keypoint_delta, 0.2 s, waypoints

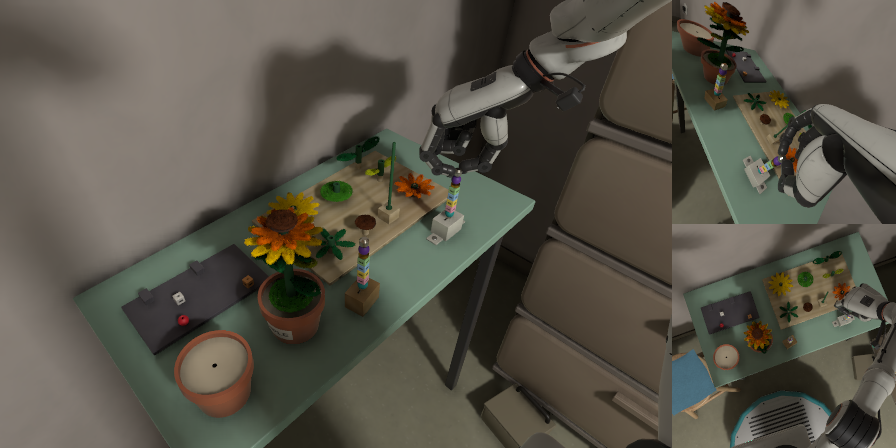R 204 477 660, 0 100 1, -96 0 28, 0, tips 16 54 154, 32 78 157, 9 63 99, -14 59 88, -31 58 80. Base. Camera 1368, -1 67 74, 100 2 0

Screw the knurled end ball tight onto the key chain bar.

R501501499503500499494500502t510504497i495495496m500500500r500500500l501500500 B500500500
